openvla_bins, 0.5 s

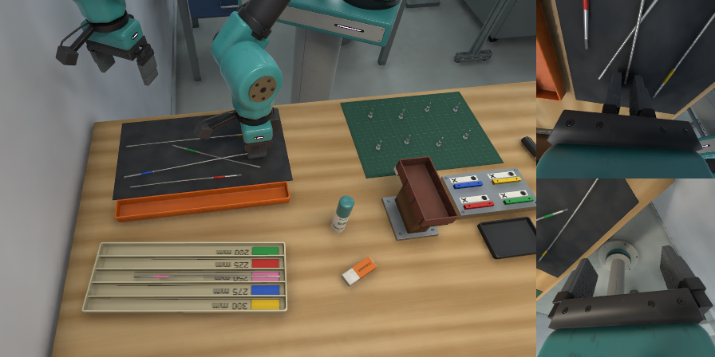R -284 -222 720, 0 56 83, -93 -31 21, 94. L -26 -65 747, 0 56 83, -19 -81 55, 15. Camera 605, 0 -56 -83

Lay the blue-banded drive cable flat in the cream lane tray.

128 128 128 128 128 128 255 128 133 135 128 128 128 1
